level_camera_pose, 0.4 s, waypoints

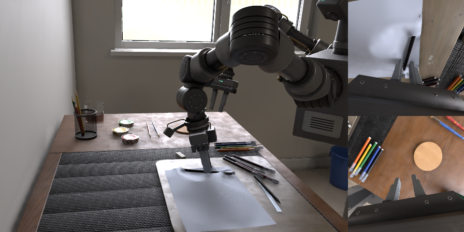R 181 369 1273, -22 95 -22, -82 -6 57, 30. L 113 434 880, 27 96 -4, 14 0 99, 17. Camera 469, 1 31 95, 100 -4 0
R545592568478595478418494557030 L528609470527596496514500599017

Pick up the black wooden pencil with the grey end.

L529610470527596496514500599003
